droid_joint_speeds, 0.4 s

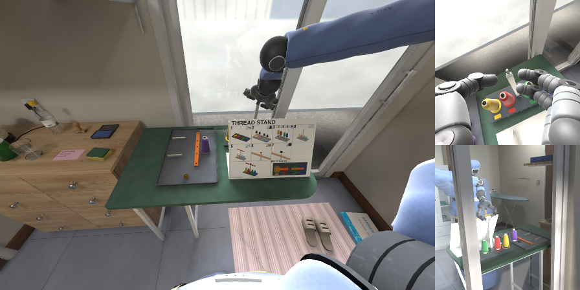R joints 132 48 -128 127 -75 -33 -66, 799 -373 291, 73 -29 -62, -54 -80 -27, 34, tips 0 -29 158, 15 28 160, -15 27 160. Torso joints 616. Base. Camera 137 -23 638, 72 -14 -68, -19 -98 0

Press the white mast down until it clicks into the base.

[-0.01, 0.01, 0.19, -0.35, -0.05, 0.79, 0.37, 0.77, 0.000, 0.000, 0.000, 0.000, 0.000, 0.000, 0.000, 0.000, 0.000, 0.000, 0.000, 0.000, 0.000]
